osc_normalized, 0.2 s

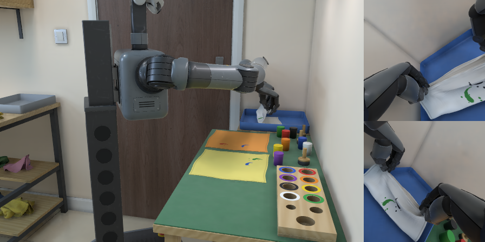R 667 81 850, 8 6 -99, 98 -16 7, 0, tips 18 49 119, 24 55 124, 6 57 125, -13 50 121. L 745 240 849, 8 5 -100, -96 27 -6, 0, tips 16 -47 120, 24 -56 125, 6 -57 124, -13 -50 121. Base. Camera -150 -1302 1220, 26 93 -26, 96 -27 -1

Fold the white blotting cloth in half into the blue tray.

[-0.077, 0.041, 0.020, 0.026, 0.026, 0.024, 1.00, 0.000, 0.000, 0.000, 0.000, 0.000, 0.000, 0.000, 0.000, 0.000, 0.000, 0.000, 0.000, -0.084, 0.046, 0.027, 0.021, 0.022, 0.025, 1.00, 0.000, 0.000, 0.000, 0.000, 0.000, 0.000, 0.000, 0.000, 0.000, 0.000, 0.000, 0.000, 0.000, 0.000, 0.000]
